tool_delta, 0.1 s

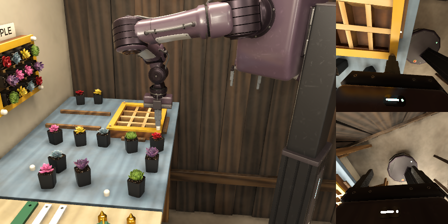R 369 438 1356, 0 100 1, 95 0 -32, 110. L -29 533 1124, 0 100 0, 100 0 -9, 0. Base. Camera 1411, 1 40 92, 100 -2 0

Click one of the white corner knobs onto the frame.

R500499500500500500500 L499501513500500500500 B500500500
